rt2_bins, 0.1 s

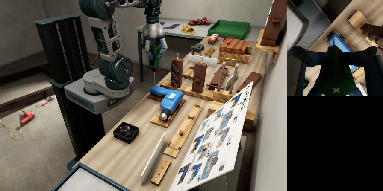R 259 227 251, 4 0 -100, 99 11 4, 34, tips 0 -26 155, 26 0 156, 0 28 156, -28 0 156. Base. Camera 803 -538 624, -53 65 -55, 79 61 -3

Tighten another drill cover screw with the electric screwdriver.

0 128 128 124 128 128 128 224 128 128 128 128 128 128 128 128 128 128 128 128 128 128 128
